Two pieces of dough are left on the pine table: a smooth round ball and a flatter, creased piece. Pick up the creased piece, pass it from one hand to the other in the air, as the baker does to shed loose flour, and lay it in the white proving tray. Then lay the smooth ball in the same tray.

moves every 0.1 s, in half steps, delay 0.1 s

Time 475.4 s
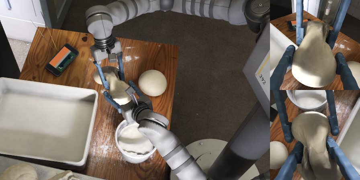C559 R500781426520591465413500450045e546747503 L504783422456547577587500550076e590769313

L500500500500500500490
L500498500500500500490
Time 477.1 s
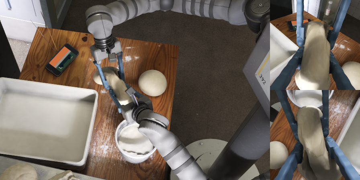C559 R500781426520591465413500450045e546747503 L504783422456547577587500550039e590770313

hold
hold
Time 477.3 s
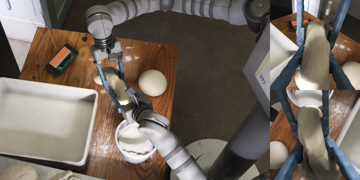C559 R500781426520591465413500450045e546747503 L504783422456547576587500550039e590769313

hold
R500500500500500500540
R500500500500500500540
R500500500500500500540
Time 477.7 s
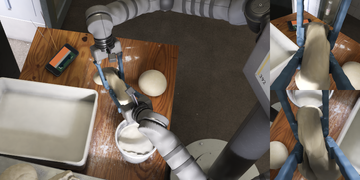C559 R500781426520591465413500450045e546747503 L504783422456547576587500550039e590769313

R500500500500500500540
R500498500500500500540
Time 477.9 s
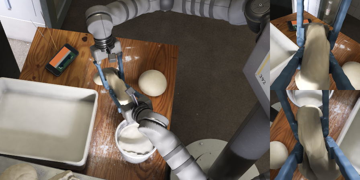C559 R500781426520591464413500450056e546747503 L504783422456547576587500550038e590769314

R500500500500500500540
R500500500500500500525
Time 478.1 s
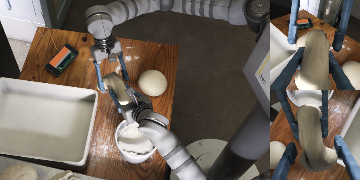C559 R500781426520591464413500450085e546747503 L504784422456548576587500550038e590769314

hold
hold
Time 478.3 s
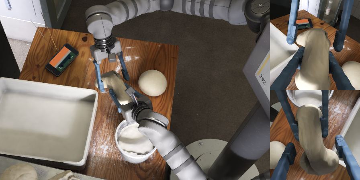C559 R500781426520591464413500450106e546747503 L504784422456548576587500550038e590769314

hold
R500496502 L496498496
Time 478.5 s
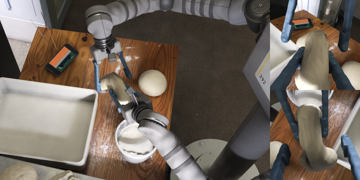C559 R500781426520591464413500450110e546747503 L504784422456548576587500550038e590769314

R497484506 L485496487500494500500
R493462515500500500508e494482503 L465494473500488500500
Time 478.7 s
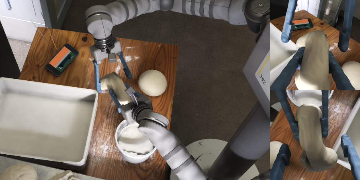C559 R500781426521591464413500450110e546746503 L504784421456548576587500550038e590769314

R489436527500502500500e493464507 L439490456500478500500
R494426539502508500514e500462520 L418490440500468500500
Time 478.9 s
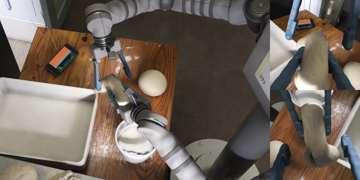C559 R500777427520591464413500450110e545744504 L500783419453548574585500553038e589768314

R509440551502522500500 L400488425500462500500
R531474553502534500500 L392486420500458500500
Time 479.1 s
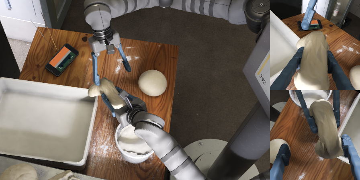C559 R499771431519591464412500452124e546741506 L493783414447548569579499561038e589767314

R549514549502542500500 L387484417498456500500e482488522
R558546540502544500500 L387486417498456500500
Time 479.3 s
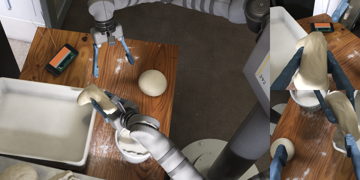C559 R502769436515592463407500463124e551743513 L483782407439549562571499570038e587766316

R564564534502544500500 L389490417498456500500
R565570532502544500500 L391504418498456498500
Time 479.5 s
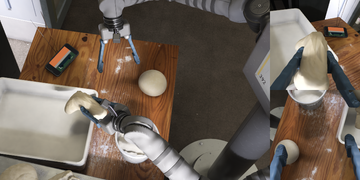C559 R507773439510592462403500475124e557748519 L474781400432550554561499579038e585764318

R567572531504546500500e586552556 L396522426498458498500
R567572531504546498500 L407546437498462496500
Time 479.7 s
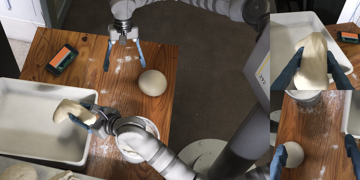C559 R513779442504592461401500489124e565753524 L464781393426551544551499586038e582763322

R565572532502546498500 L423570451496468496500
R565572532502544500500 L438588466495474494500e480486560
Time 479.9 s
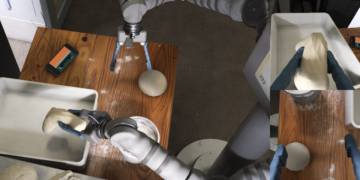C559 R518786444499593462400500503124e573756528 L456785387423552536542499591038e580761328

R567572531502544500500 L454600478495478494500e478478558
R565572532504544500500 L466602483495482492500e478474558
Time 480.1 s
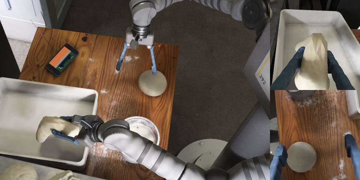C559 R524792447494593463401500516124e581759532 L451793385421554530535499594038e578760333

R561568530502542498500 L481600486495486488500e480474560
R553558527502536500500 L495592488494488484500e482474560
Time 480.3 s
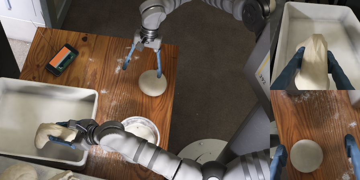C559 R529798450489593465404500529124e589762535 L448803383421557525530500595038e577758338

R540542520502526500500 L507580489494490482500e487476552
R525526512502516500500 L517570488494492480500
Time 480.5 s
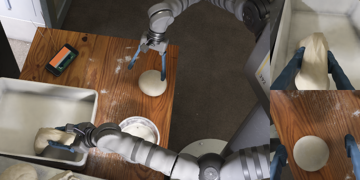C559 R534803452486593466408500539124e596764537 L448810383423561522527500596038e575755342

R513514505 L523562488494494479500
L521552490494496479500
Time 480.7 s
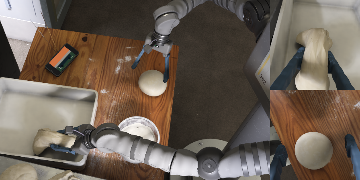C559 R536805453484593467410500543124e598765537 L449816382426565519525500597037e575755345

L518538496494496484500
L512524497497498488500
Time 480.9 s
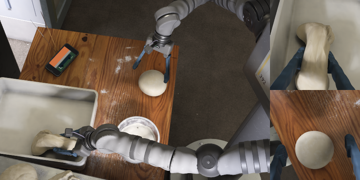C559 R536805453484593468410500544124e598765537 L451820381430569518524500597037e575754348

L508512499497498494496
L504504498500500496490
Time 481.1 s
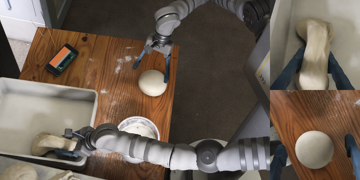C559 R536805453484593468410500544124e598765537 L452822381432571516523500597037e574753349

hold
L502500500500500498500
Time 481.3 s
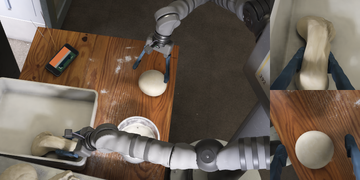C559 R536805453484593468410500544124e598765537 L452822381432572516523500597037e574753349

L500500500500500500505
R500500500500502500500 L500500500500500500506
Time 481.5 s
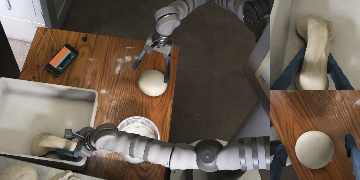C559 R536805453484593468410500544124e598765537 L452822381432572516523500597031e574753349

hold
hold
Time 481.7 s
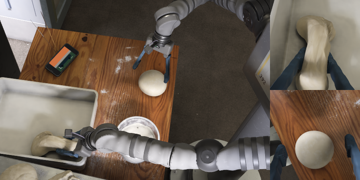C559 R536805453484593468410500544124e598765537 L452822381432572516523500597040e574754349

hold
hold
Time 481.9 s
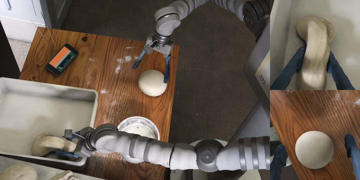C559 R536805453484593468410500544124e598765537 L452823381432572516523500597038e574753349

R506514503 L500498500500500500540
R513528509 L500500500500500500540
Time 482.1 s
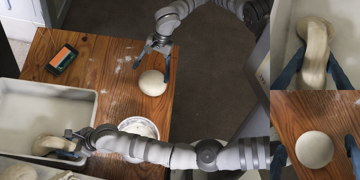C559 R536805453484593468410500544124e598765537 L452823381432572516523500597038e574753349

R519552512e544522500 L500500500500500500540
R523566514e554528495 L500500500500500500540
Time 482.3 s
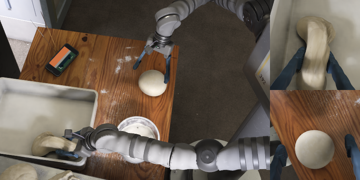C559 R537808454484593468410500544124e602766537 L452823380432572516524500597038e574753349

R517572510e547530491 L500500500500500500540
R511568507e537526490 L500500500500500500533
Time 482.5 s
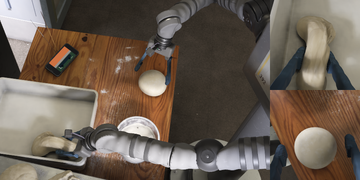C559 R539814455484593468410500544124e606769536 L452822381432572517524500597059e574753349

R504562504e525524489
R502554502e519522488 L500500500
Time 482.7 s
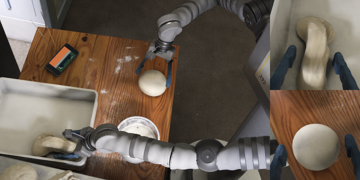C559 R540820456484593468410500544124e609771535 L452822380432572517524500597080e574753349

R500544500 L502490500
R500532500500500500460 L508478497
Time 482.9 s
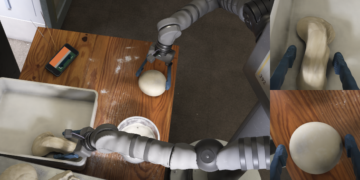C559 R540825456484593468410500544124e610773534 L452822381432572517524500597080e574753349

R500518500500500500460 L518452494
R502508500500500500460 L529430493
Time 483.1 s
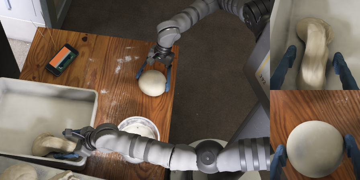C559 R540827456484593468410500544124e611774534 L453820380432572516523500597080e575754343

L539410490500500498500
R500500500500500500490 L549402485500502498507
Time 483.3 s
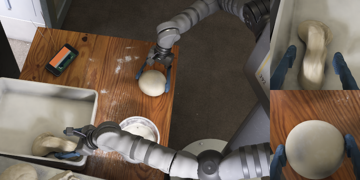C559 R540828456484593468410500544111e611774534 L456814380432572516523500597080e575753333

R500502500502500500490 L558402476500504498500
R500502500502500500490 L569408467500508496516
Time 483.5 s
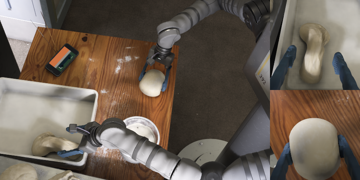C559 R540828456484593467410500544088e611774534 L460805379432572516524500597080e576751324

R500500500500500500490 L578414458499512494500
R500500500500500500490 L584418453499514494518
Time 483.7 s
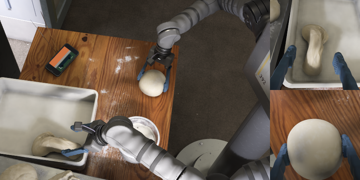C559 R540828456484593468410500544109e611774534 L466797376433572517525501597096e578748314

R500500500500500500490 L588422451499514494500
R500500500500500500490 L587422449499514494509
